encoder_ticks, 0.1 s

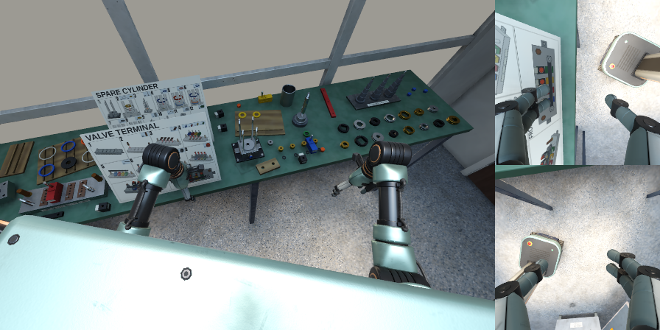R joints 9 12 100 13 -108 71, 458 -298 124, 0 0 -100, 35 -94 0, 88, tips 0 -53 146, 12 52 147, -12 52 147. L joints -9 13 116 16 -100 29, 386 272 106, 10 -7 -99, -92 -38 -7, 82, tips 0 50 146, 12 -49 147, -12 -49 147. Torso joints 893. Base. Camera 118 16 788, 50 8 -86, 17 -99 0
2148,2187,3181,2193,818,2860,88,0,-53,146,12,52,147,-12,52,147,1945,2195,3368,2235,912,2376,82,0,50,146,12,-49,147,-12,-49,147,893,0,0,2048

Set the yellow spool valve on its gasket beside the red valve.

2148,2187,3182,2192,817,2860,88,0,-54,146,12,51,147,-12,51,147,1945,2196,3368,2237,912,2377,83,0,51,146,12,-49,147,-12,-49,147,893,22,-56,2039
